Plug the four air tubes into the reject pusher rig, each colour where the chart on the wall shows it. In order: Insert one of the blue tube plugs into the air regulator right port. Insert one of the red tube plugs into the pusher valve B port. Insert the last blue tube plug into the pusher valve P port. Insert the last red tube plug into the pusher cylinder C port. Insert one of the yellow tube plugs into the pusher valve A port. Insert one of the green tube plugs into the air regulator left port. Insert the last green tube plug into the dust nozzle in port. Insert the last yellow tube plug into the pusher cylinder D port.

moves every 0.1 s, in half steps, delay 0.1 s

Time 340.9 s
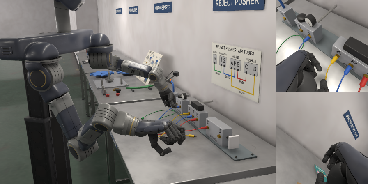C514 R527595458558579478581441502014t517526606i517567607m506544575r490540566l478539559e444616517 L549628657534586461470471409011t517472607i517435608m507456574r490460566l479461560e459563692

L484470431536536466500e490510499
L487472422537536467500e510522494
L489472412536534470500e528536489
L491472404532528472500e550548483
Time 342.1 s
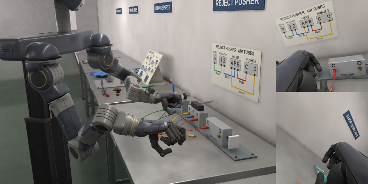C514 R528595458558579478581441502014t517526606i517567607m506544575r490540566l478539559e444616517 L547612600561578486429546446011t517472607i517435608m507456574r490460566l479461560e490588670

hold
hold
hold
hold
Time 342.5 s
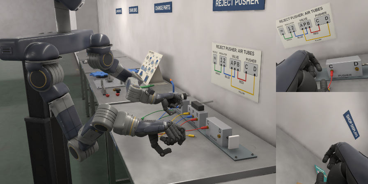C514 R527595458558579478581441502014t517526606i517567607m506544575r490540566l478539559e444616517 L547612599561578486429546447011t517472607i517435608m507456574r490460566l479461560e491588669

B500502501
B499509506
B496519514
L500500507500500500500 B493529523
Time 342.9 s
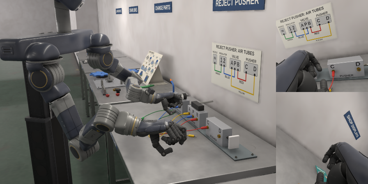C514 R529595461558579479581441503014t517526606i517567607m506544575r490540566l478539559e445616519 L547612602561578487430546446011t517472607i517435608m507456574r490460566l479461560e490588671

B491539530
B489547537
B487553542
B486557545
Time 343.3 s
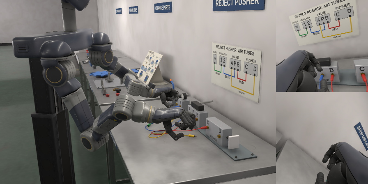C514 R543595493560579485580441511014t517526606i517567607m506544575r490540566l478539559e452616538 L546612635562578493435546439011t517472607i517435608m507456574r490460566l479461560e484588695

B486560547
B485560548
B485559547
B486556544
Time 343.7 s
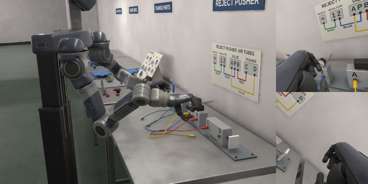C514 R557595540561579494578441523014t517526606i517567607m506544575r490540566l478539559e460616571 L539612681562578502445546430011t517472607i517435608m507456574r490460566l479461560e469588730

B488551540
B490544535
B492536529
B494526521
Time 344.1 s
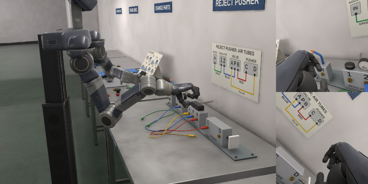C514 R563595584562579501574441533014t517526606i517567607m506544575r490540566l478539559e464616605 L527612721562578510454546424011t517472607i517435608m507456574r490460566l479461560e449588764

B496516512
hold
hold
hold
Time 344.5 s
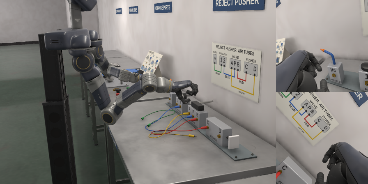C514 R563595591562579503573441534014t517526606i517567607m506544575r490540566l478539559e463616611 L524612727561578511456546423011t517472607i517435608m507456574r490460566l479461560e445589769

hold
hold
hold
hold
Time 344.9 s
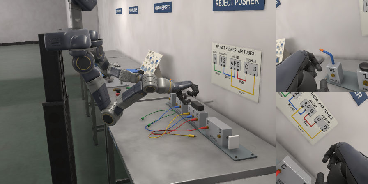C514 R563595590562579503573441534014t517526606i517567607m506544575r490540566l478539559e463616610 L525612726561578512456546423011t517472607i517435608m507456574r490460566l479461560e445588768

hold
hold
L495498482503506505500
L492500466507512512500
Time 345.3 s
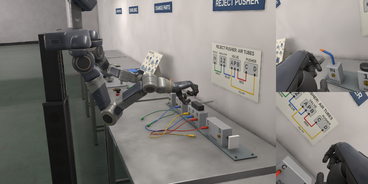C514 R563595590562579503573441534014t517526606i517567607m506544575r490540566l478539559e463616610 L524612726561579512455546423011t517472607i517435608m507456574r490460566l479461560e445588769

L491500448511518519500
L488502431512526525500e554504478
L486506420512532530500e559502475
L486508416513536531500e561502470
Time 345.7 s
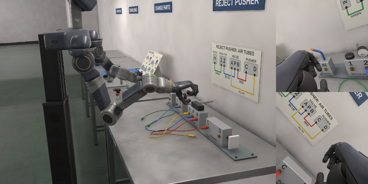C514 R563595590562579503573441534014t517526606i517567607m506544575r490540566l478539559e463616610 L522613713549587509436543436011t517472607i517435608m507456574r490460566l479461560e453589765

L485512414512538532500e560502468
L484514417509540532500e553500467
L485518418507542528500e545498470
L487522417504544528500e540496473
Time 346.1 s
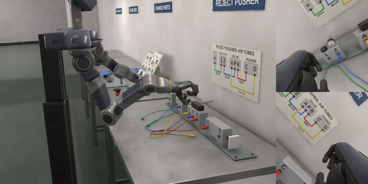C514 R563595590562579503573441534014t517526606i517567607m506544575r490540566l478539559e463616610 L518617694528596506412528463011t517472607i517435608m507456574r490460566l479461560e467590758

L488526419503546526500
L487532422502546524500
L487538425500546521500
L486544427500546516500e522492485
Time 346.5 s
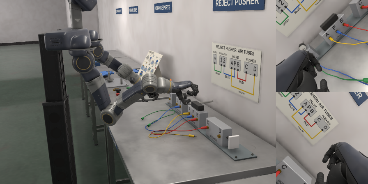C514 R563595590562579503573441534014t517526606i517567607m506544575r490540566l478539559e463616610 L515624676510599502401510497011t517472607i517435608m507456574r490460566l479461560e475589752

L488554435500546512500
L491562445499544510500
L493562460497536506500
L495558475497526502500
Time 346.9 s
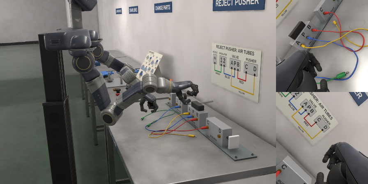C514 R563595590562579503573441534014t517526606i517567607m506544575r490540566l478539559e463616610 L512638661500600500406500533011t517472607i517435608m507456574r490460566l479461560e478589749

L496548489498516501500e497502502
L495538496500508500500
L497520499
hold
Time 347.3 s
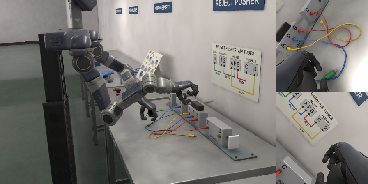C514 R563595590562579503573441534014t517526606i517567607m506544575r490540566l478539559e463616610 L512646660500600500409500541011t517472607i517435608m507456574r490460566l479461560e477590749

L498500501
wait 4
L498500501
hold
hold
L498498501
hold
L498504497
L499514491500502500500
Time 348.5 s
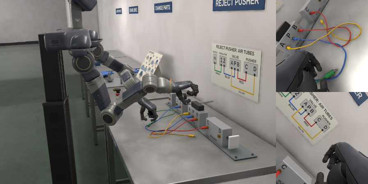C514 R563595590562579503573441534014t517526606i517567607m506544575r490540566l478539559e463616610 L512646660500600500409500541011t517472607i517435608m507456574r490460566l479461560e477590749

L500522488
L499526491499502498500
L499526494
L499518498
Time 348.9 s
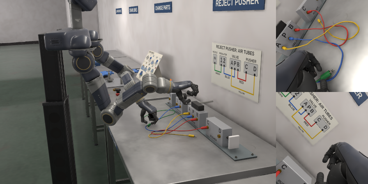C514 R563595590562579503573441534014t517526606i517567607m506544575r490540566l478539559e463616610 L512652658500600500409500542011t517472607i517435608m507456574r490460566l479461560e476592747

L497510499
L498506501
hold
Lt501500501
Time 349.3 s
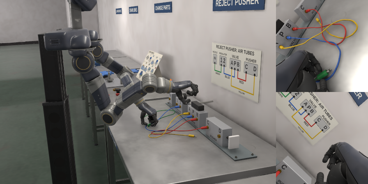C514 R563595590562579503573441534014t517526606i517567607m506544575r490540566l478539559e463616610 L512653657500600499409501542010t517471605i517435608m507456574r490460566l479461560e476593747

Lt501500502
L498506501
L498508501t501501502
L498510501
Lt501501503
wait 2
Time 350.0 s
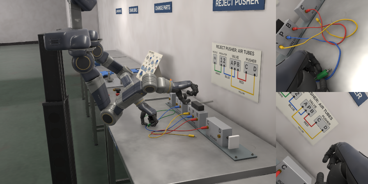C514 R563595590562579503573441534014t517526606i517567607m506544575r490540566l478539559e463616610 L512653658501600499409501542010t517470605i517435608m507456574r490460566l479461560e475593747

L500506500t500502502i500505500
L500504500
Lt500501501i501505500
Li500505500
Li500505500
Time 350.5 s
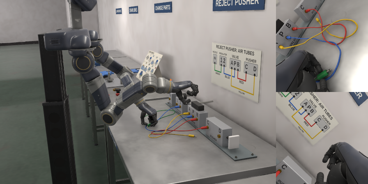C514 R563595590562579503573441534014t517526606i517567607m506544575r490540566l478539559e463616610 L512653657500600499409501542008t517471605i518440608m507456574r490460566l479461560e476593747

Li500505500
Li500505500
Li500502500
Lt501493499i501506496m500500499r500500499l500500499
